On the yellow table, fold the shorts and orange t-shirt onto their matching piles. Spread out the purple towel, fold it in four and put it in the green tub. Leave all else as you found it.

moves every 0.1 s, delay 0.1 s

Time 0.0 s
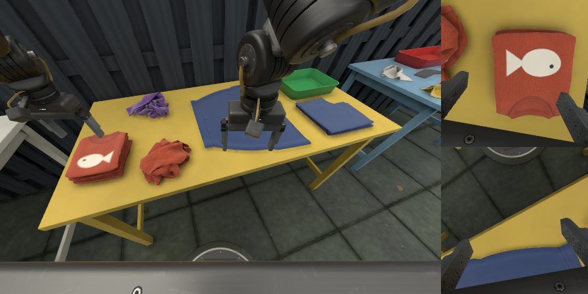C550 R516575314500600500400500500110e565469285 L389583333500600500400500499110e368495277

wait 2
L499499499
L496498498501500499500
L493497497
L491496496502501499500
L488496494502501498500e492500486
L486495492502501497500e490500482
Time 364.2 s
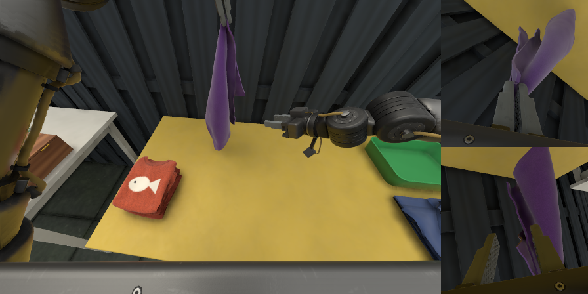C550 R542584354445547569422500438040e642541289 L503521381527591532408534480004e466491302

R500500500
hold
hold
hold
hold
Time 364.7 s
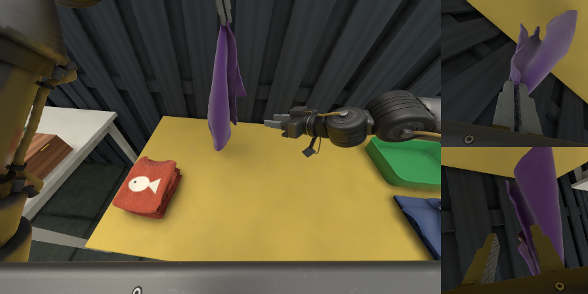C550 R542584354446547569421500438040e641541290 L503521382527591532409535479004e465490302

hold
hold
hold
hold
hold
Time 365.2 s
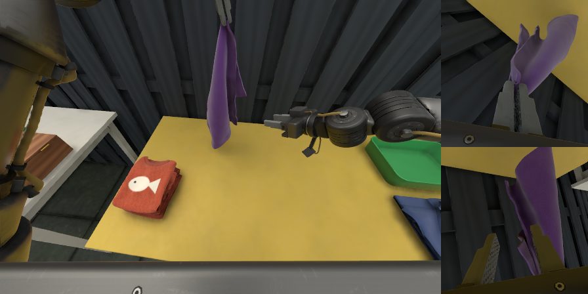C550 R542584354446547569421500438040e641541290 L503521382527591532409535479004e465490302

hold
hold
hold
hold
hold
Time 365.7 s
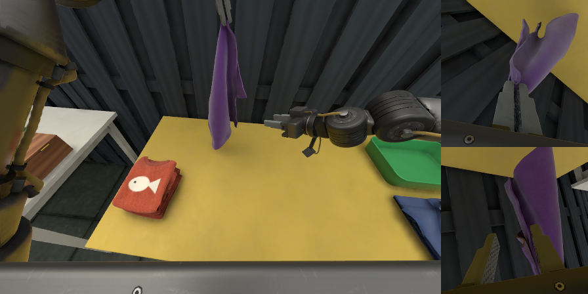C550 R542584354446547569421500438040e641541290 L503521382527591532409535479004e465490302

hold
hold
hold
hold
hold
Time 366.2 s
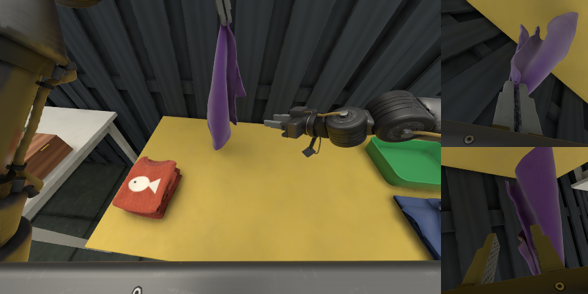C550 R542584354446547569421500438040e641541290 L503521382527591532409535479004e465490302

hold
hold
hold
hold
hold
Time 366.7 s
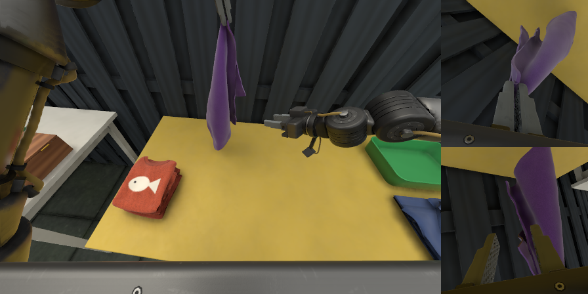C550 R542584354446547569421500438040e641541290 L503521382527591532409535479004e465490302

hold
hold
hold
R499496503501499500494
R499492507501497501500
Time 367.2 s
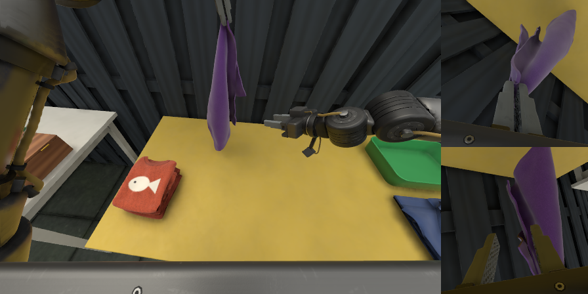C550 R542584354445547569421500438040e641541290 L503521382527591532409535479004e465490302

R498487512502496501500
R498485516502495502500
R496483519503493502500e499496501
R495483520503492502500
R493484520503493502500
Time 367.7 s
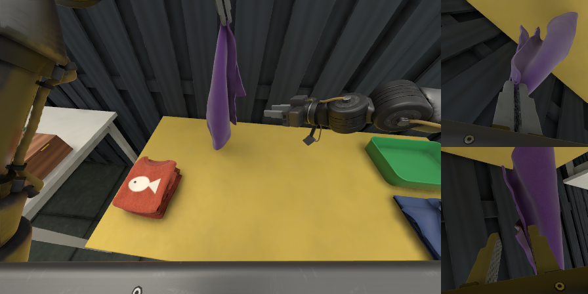C550 R541577361438543566427500432034e641540290 L503521382527591532409535479004e465490302

R491486520502493503500
R489489519502493503500
R489492518502494502500
R488494517502494502500
R488495517502494502500
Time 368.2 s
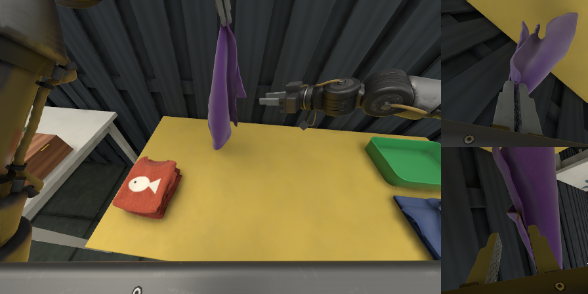C550 R536572371430538560435500424034e638540294 L503521382527591532409535479004e465490302

R486498516502495502500
R485500514501495502500
R483504513501495501500
R482507513501496501500
R480509513501497501500e484505517
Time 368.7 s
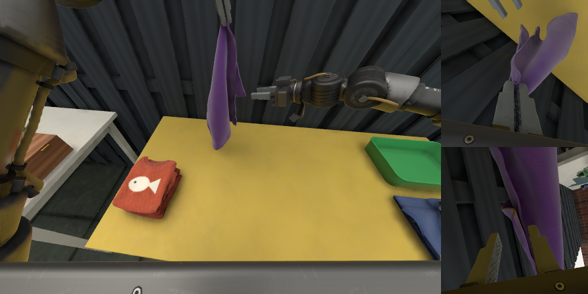C550 R529572378423535554443500418034e633542301 L503521382527591532409535479004e465490302

R480508512e484503516
R482507511e484503515
R484507510e487503512
R488504508
R492503505
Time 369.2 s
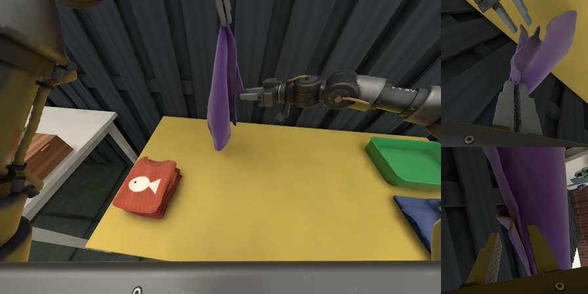C550 R520576384422534552444500417034e625544309 L503522382527591532409535479004e465490302

R496501502
hold
hold
hold
hold
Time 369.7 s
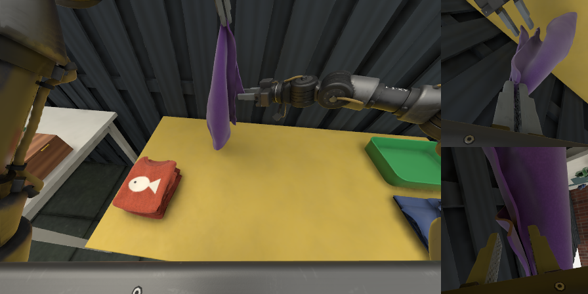C550 R519576385422534552444500417034e623544310 L503521382527591532409535479004e465490302

hold
hold
hold
hold
hold
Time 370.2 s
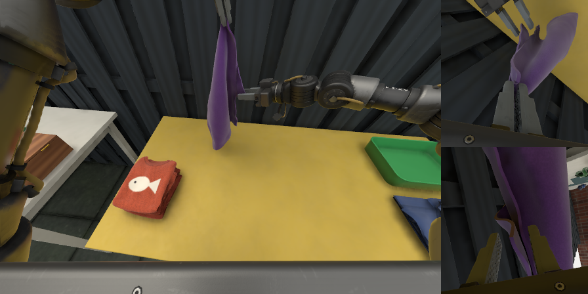C550 R519576385422534552444500417034e623544310 L503521382527591532409535479004e465490302

hold
hold
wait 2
R499500500500500500466
hold
hold
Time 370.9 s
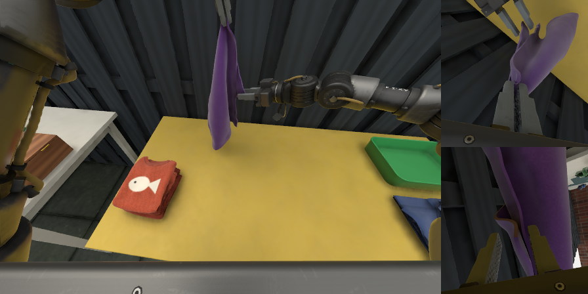C550 R519576385422534552444500417034e623544310 L503521382527591532409535479004e465490302

hold
hold
hold
hold
hold
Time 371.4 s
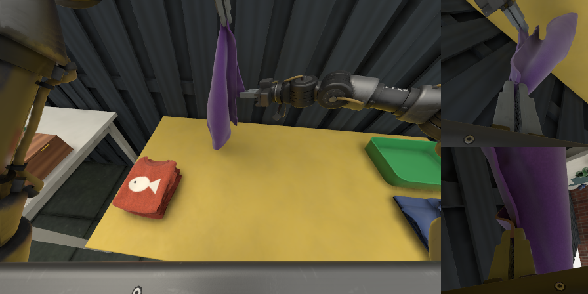C550 R519576385422534552444500417003e623544311 L503521382527591532409535479004e465490302

hold
hold
hold
hold
hold
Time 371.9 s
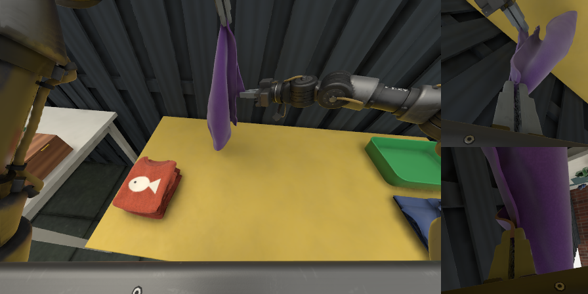C550 R519576385422534552444500417003e623544311 L503521382527591532409535479004e465490302

hold
hold
hold
hold
hold
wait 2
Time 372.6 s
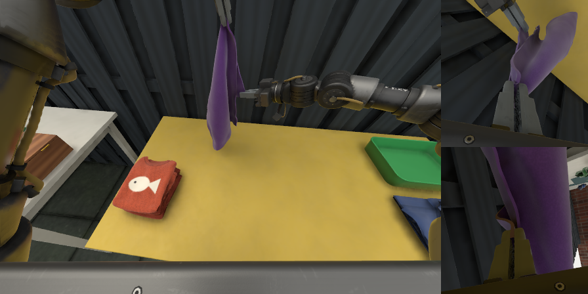C550 R519576385422534552444500417003e623544311 L503521382527591532409535479004e465490302

hold
hold
hold
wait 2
R502499499 L500500500501501501500
R504498498500499499500 L499500500501503501500
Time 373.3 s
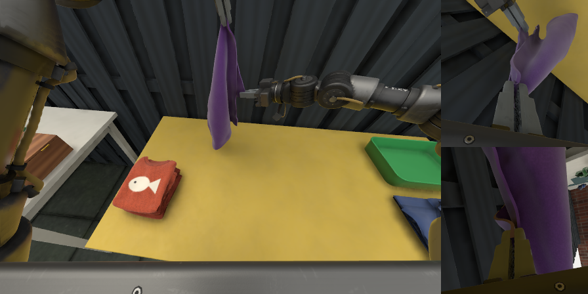C550 R519576385422534552444500417003e623544311 L503522382527591532409535479004e465490302

R506496497500498498500 L499500501502505502500
R508495496500498497500 L499500501503507502500
R509494496500497497500 L499500502503509504500
R511494495500497496500 L498500502504510504500
R513493495500496495500 L498500502504512505500
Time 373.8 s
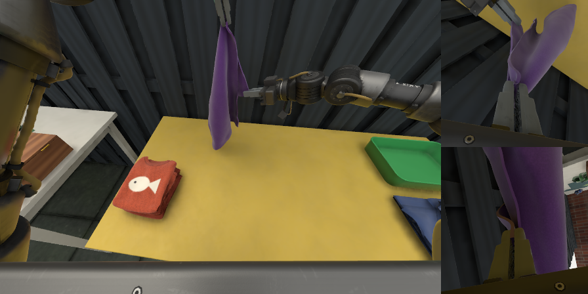C550 R522574383422537550447502415003e625542309 L502522382526591532405531491004e464490302

R515491494499496495500 L498501502505514505500
R515490494499495494500 L499501503505515506500
R516489495500495493500 L499502503505515506500
R516489496500495493500 L500502503505516506500
R517489497499496493500 L500502503506516506500
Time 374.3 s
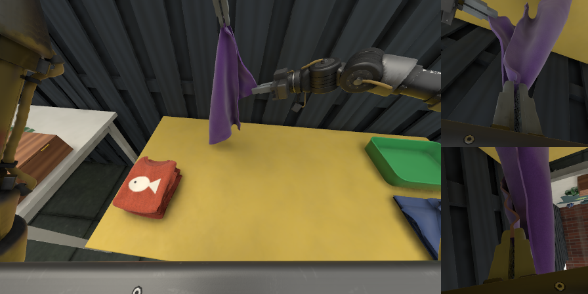C550 R530570381422545544454506412003e628536305 L502523384526591533404521516004e462488302

R517488498499496493500e501479493 L500502503505516506500
R518487498500496492500e501480493 L500503503505516507500
R518486498500496491500e500479493 L500504502505516507500
R519486498500496491500 L501504502506516506500
R518486498500496491500 L501504502505516506500
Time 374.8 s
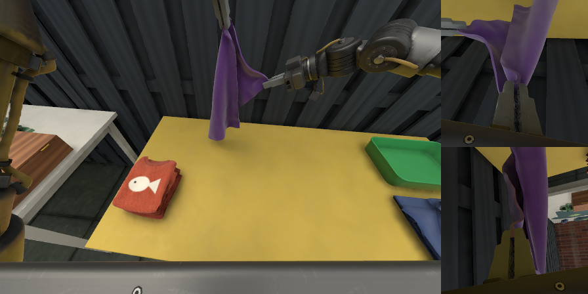C550 R539564380426555539460511409003e629528302 L502524385525591534410508543004e460488302

R517486498500497491500 L501504502505516506500
R517485499500497491500 L501505502505517507500
R518485499501497490500 L501505503505517507500
R517485499501497490500 L501504502504516506500
R515485499501497490500 L502504502504516506500
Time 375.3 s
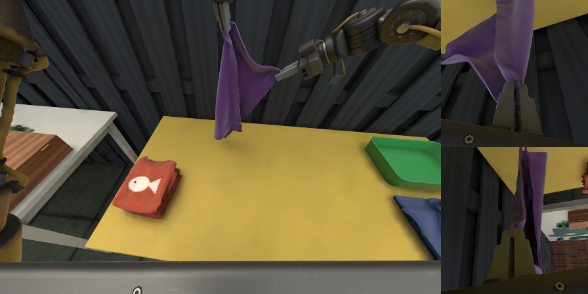C550 R548557379433565535468517407003e627518299 L502527386525591535425495566004e458487302

R513485499500498490500 L501504502505516506500
R513485500500499490500 L501505503505516507500
R511486500501499490500 L501505502505516507500
R511486500501499490500 L502504502504517507500
R510486500501499489500 L502504502504517506500
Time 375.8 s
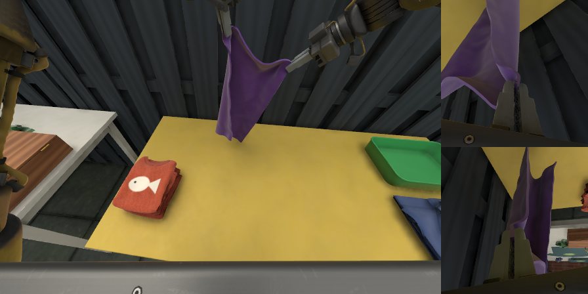C550 R554550379444575534473523406003e622508298 L503529388524591535447482583004e458487302

R510486500501499489500 L503504503504516506500
R509486501501500489500 L502504503504516506500
R509486501502500489500 L503504503504517507500
R508486501502500489500 L503504502504517506500
R508487501502500489500 L504504502504516506500
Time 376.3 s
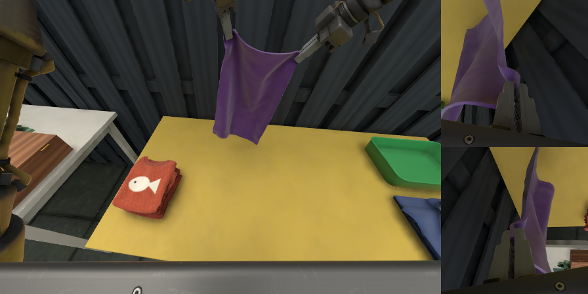C550 R559543379458583536479529407003e615498297 L505531389523591534474472593004e459488303

R507487502501501489500e478478496 L503503502504516506500
R506487502501502489500 L503503502504515506500
R505488502502502490500 L503503502504515505500e504505503
R504489502502501491500 L503503502504513505500
R504491502501501492500 L503503502503511504500
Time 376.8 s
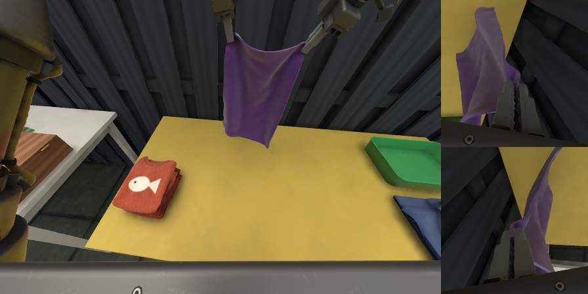C550 R562537380473588538482535408003e605489295 L506533390524591534502465594004e461489303

R503492502501501493500 L503502501502509504500
R502495501501501495500 L502501501502507503500
R500495500501501496500 L501500500501505502500
R501497500 L500500500501503501500
R500499500501500499500
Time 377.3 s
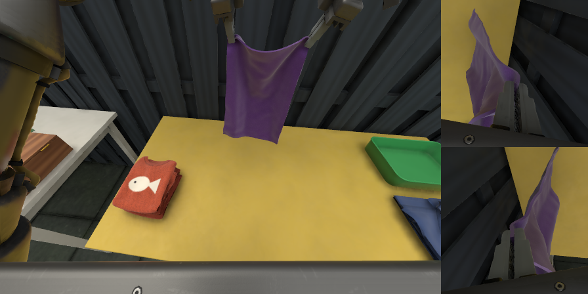C550 R563534381482590540484537409003e598484295 L507534391523591534515462591004e462491304

hold
hold
hold
hold
hold
